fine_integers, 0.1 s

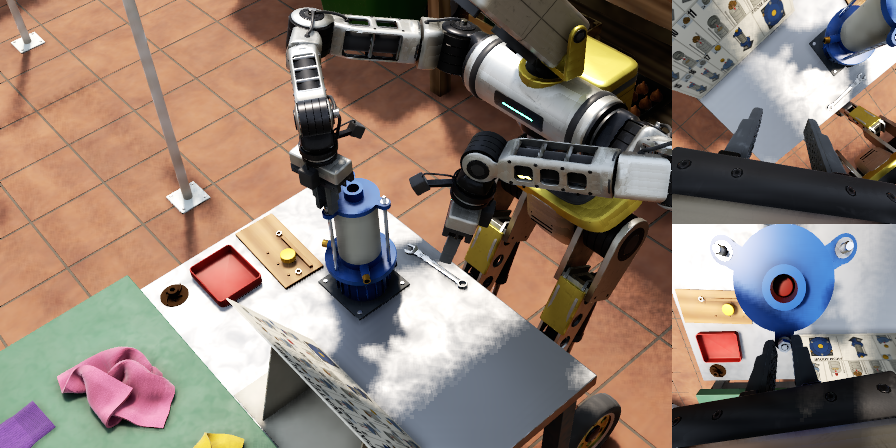R 452 -151 283, 0 0 -100, -21 98 0, 18. L 388 114 337, 15 -21 -97, -80 -59 0, 50. Base. Camera 1080 853 1438, -38 -59 -71, -78 62 -10
45168,-15147,28260,-3372,31231,73,1807,38846,11424,33661,26833,-13537,3525,4982,0,0,0

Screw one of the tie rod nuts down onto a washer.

45165,-15135,28265,-3334,31225,76,1307,38846,11423,33666,26833,-13537,3527,4982,7,-3,0
